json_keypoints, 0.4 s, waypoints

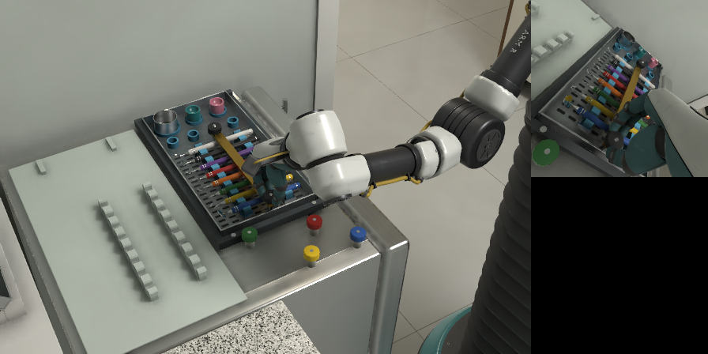R 552 -307 52, 1 -3 -100, -6 -100 3, 17, tips 14 29 124, 23 61 125, 6 62 125, -10 43 56, -22 42 51. Base. Camera 1054 452 901, -41 -63 -67, -83 55 -1
{"arm": {"points": [551.6, -303.1, 172.4, 553.6, -288.6, 51.9, 551.3, -325.9, 53.1], "thumb": [13.6, 29.3, 124.5], "index": [23.5, 61.0, 125.4], "middle": [6.3, 62.4, 125.1], "ring": [-10.0, 43.1, 55.7], "little": [-21.9, 42.0, 50.5]}, "base": [0.0, 0.0, 0.000]}

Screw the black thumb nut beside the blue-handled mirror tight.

{"arm": {"points": [553.1, -303.2, 173.0, 553.5, -296.0, 52.7, 550.9, -318.9, 53.5], "thumb": [19.0, 47.1, 119.5], "index": [22.2, 53.7, 122.5], "middle": [5.8, 56.4, 122.5], "ring": [-10.1, 43.3, 55.6], "little": [-21.2, 41.1, 51.3]}, "base": [0.0, -0.7, 0.000]}
